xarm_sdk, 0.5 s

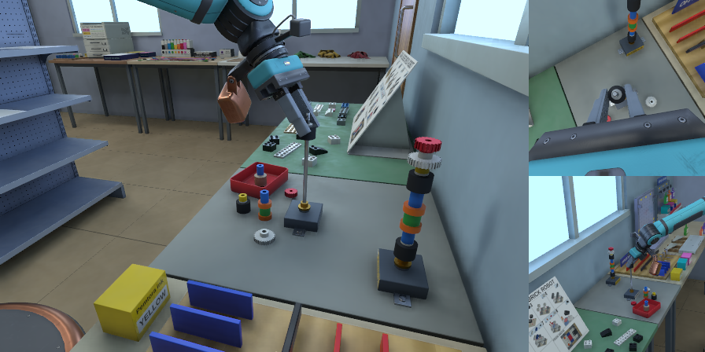R 646 408 194, 55 -16 -82, -28 -96 0, 29. Camera 725 -127 351, -26 87 -43, 96 28 -2
arm.set_servo_cartesian([646.1, 407.6, 193.8, 179.8, -34.9, -15.9])
arm.set_gripper_position(221)

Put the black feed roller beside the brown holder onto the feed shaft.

arm.set_servo_cartesian([646.0, 407.5, 98.7, 180.4, -35.0, -16.3])
arm.set_gripper_position(182)
